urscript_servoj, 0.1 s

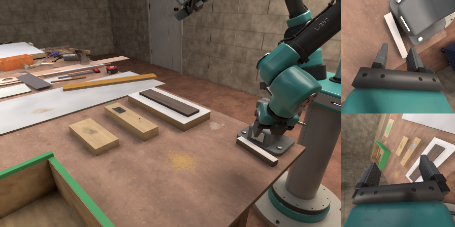R joints 6 12 104 67 -4 136, 644 -369 426, 90 -1 -45, -31 -73 -61, 94. L joints -3 51 89 8 51 58, 640 162 109, -18 -43 -88, -86 50 -6, 47. Camera 1158 552 471, -40 -79 -46, -89 46 -1
servoj([0.0988, 0.2139, 1.8173, 1.1686, -0.0752, 2.3756]) # right
rq_move(0) # right
servoj([-0.0523, 0.8917, 1.5480, 0.1439, 0.8883, 1.0165]) # left
rq_move(129) # left

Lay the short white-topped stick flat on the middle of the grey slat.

servoj([0.0986, 0.2140, 1.8175, 1.1686, -0.0761, 2.3759]) # right
servoj([-0.0005, 0.8649, 1.5981, 0.2271, 0.7907, 1.1497]) # left
